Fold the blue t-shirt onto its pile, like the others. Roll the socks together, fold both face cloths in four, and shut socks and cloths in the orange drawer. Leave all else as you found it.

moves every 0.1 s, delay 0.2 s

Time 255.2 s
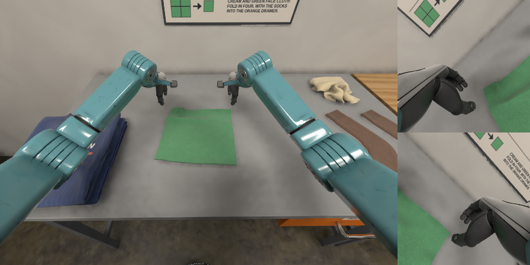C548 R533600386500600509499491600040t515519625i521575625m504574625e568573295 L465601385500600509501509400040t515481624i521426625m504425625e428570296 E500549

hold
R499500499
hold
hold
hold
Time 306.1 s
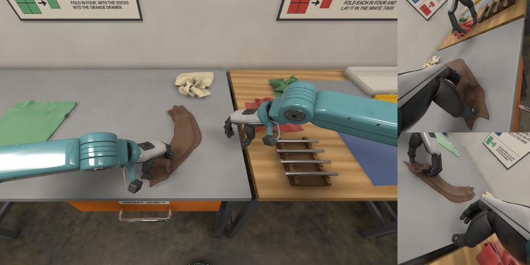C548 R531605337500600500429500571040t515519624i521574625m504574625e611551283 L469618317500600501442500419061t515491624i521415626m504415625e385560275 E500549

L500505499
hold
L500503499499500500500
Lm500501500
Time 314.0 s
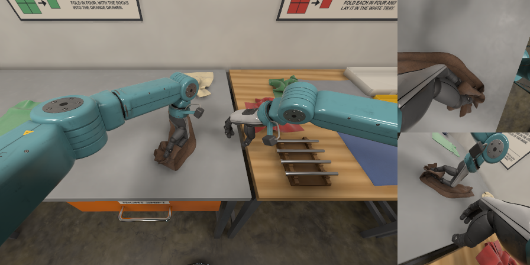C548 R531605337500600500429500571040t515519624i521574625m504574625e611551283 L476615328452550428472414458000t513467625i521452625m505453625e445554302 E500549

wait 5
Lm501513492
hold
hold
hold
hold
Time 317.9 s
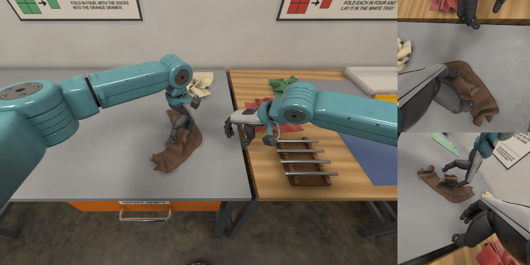C548 R531605337500600500429500571040t515519624i521574625m504574625e611551283 L483606338467581452455442432033t515477624i521429626m504429626e427547303 E500549

L496491494513500491500
L494492492513500491500
L493494489512500491500
L492495488511500491500
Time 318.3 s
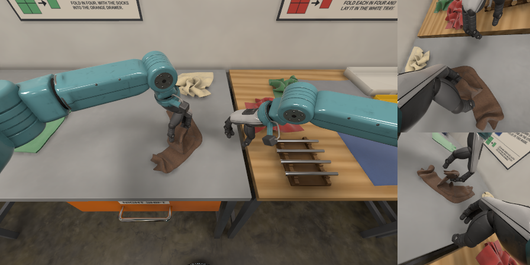C548 R531605337500600500429500571040t515519624i521574625m504574625e611551283 L483602337477592468449460424033t515477624i521429626m504429625e417546300 E500549

L493496490509500493500
L496498493506500496500
hold
hold
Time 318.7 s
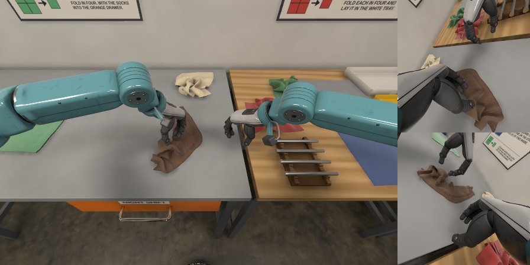C548 R531605337500600500429500571040t515519624i521574625m504574625e611551283 L480600333489598484445480419033t515477624i521429626m504429625e404548294 E500549

hold
L499500500
hold
hold
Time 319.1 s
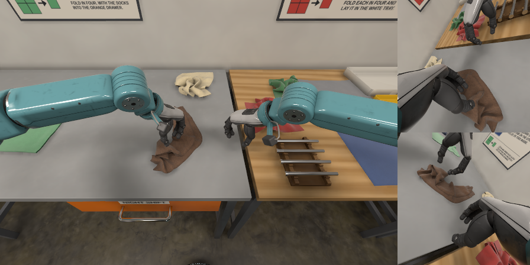C548 R531605337500600500429500571040t515519624i521574625m504574625e611551283 L480600333490598486445483418033t515477624i521429626m504429625e403548293 E500549

L497500500501503498500t500501500i500499500m500499500
L493500500503506497500t500507500i500493500m500493500
L489501499504509495500t500510500i500490500m500490500
L487502499505511494500
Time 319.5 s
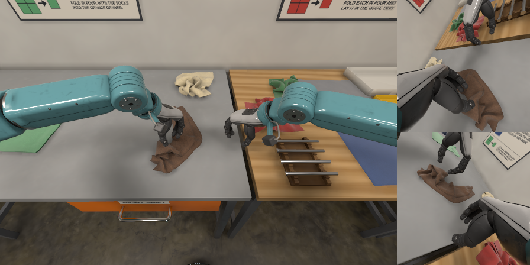C548 R531605337500600500429500571040t515519624i521574625m504574625e611551283 L479600333491599487443484420034t515478624i521429626m504429625e402548293 E500549

L487503499505512494500e478501484
L488503499505513494500m500499500
L489504500505513494500
L489504500506512494500
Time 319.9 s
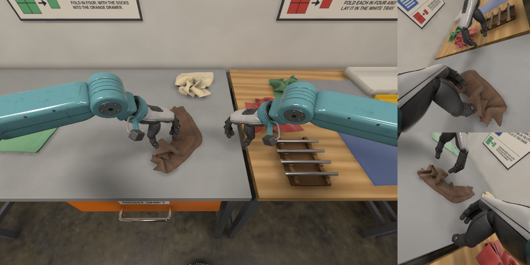C548 R531605337500600500429500571040t515519624i521574625m504574625e611551283 L473601333499600496428497431052t515487624i521420626m504419625e391549285 E500549

L490505499505512494500
L492505499505513494500
L494505500505513493500
L494505500504513494500
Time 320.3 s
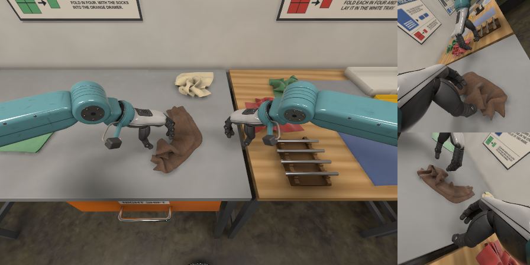C548 R531605337500600500429500571040t515519624i521574625m504574625e611551283 L470602333508600504416509446052t515487624i521420626m504419625e386551279 E500549

L495506501503513494500
L496507501502514494500
L496508501502514494500
L497508501502514494500
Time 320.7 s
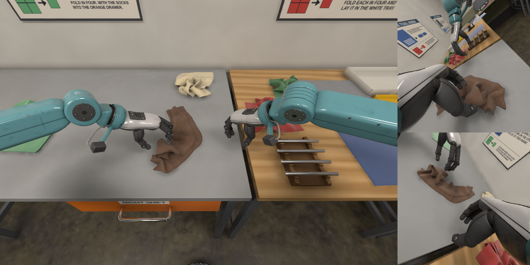C548 R531605337500600500429500571040t515519624i521574625m504574625e611551283 L468605333518598506409519464052t515487624i521420626m504419625e384554276 E500549

L497509501502514495500
L497510501502513495500
L499510501501511495500
L500511500501509496500
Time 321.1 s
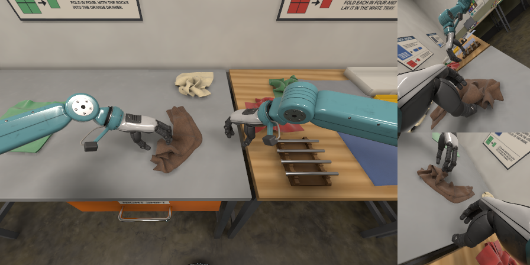C548 R531605337500600500429500571040t515519624i521574625m504574625e611551283 L467608333526596505405526481052t515487624i521420626m504419625e385558276 E500549

L501511500501505498500
L502512500e504503502
L503510500
L503507500
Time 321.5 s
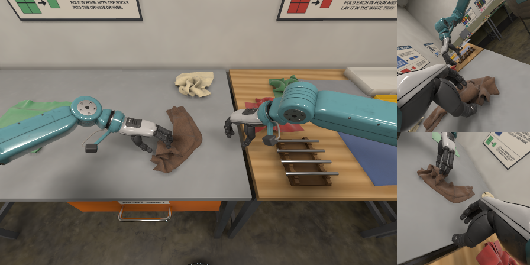C548 R531605337500600500429500571040t515519624i521574625m504574625e611551283 L467612333531595503405531491052t515487624i521420626m504419625e388563276 E500549

hold
L500502500
hold
hold
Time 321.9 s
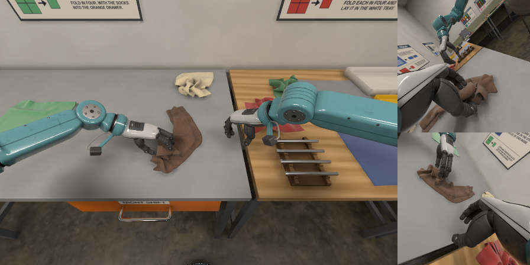C548 R531605337500600500429500571040t515519624i521574625m504574625e611551283 L468615333531595503405531491052t515487624i521420626m504419625e389564277 E500549

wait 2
Lt500494500i500505500m500505500
hold
Li500505500m500505500
Lt500496500i500506500m500505500
Lt500496500i500506500m500505500
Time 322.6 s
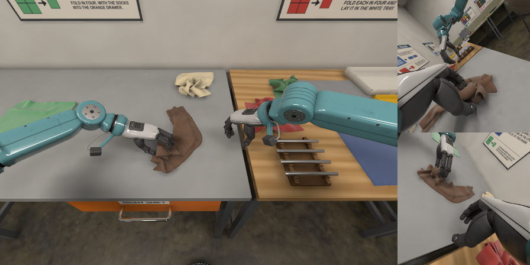C548 R531605337500600500429500571040t515519624i521574625m504574625e611551283 L468616333531595503405531491044t515482624i521424626m504424625e389564277 E500549

Li500506500m500505500
Lt500496500i500507500m500505500
Lt500496500i500506500m500505500
Lt499496500i500507500m500505500
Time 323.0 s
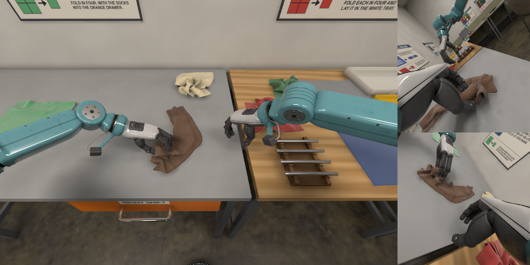C548 R531605337500600500429500571040t515519624i521574625m504574625e611551283 L468616333531595503405531491033t516478624i521431626m504430625e389564277 E500549

Lt499496500i500507500m500505500
Lt500495500i500507500m500505500
Lt500495500i500507499m500505500
Lt500495500i500507499m500505500
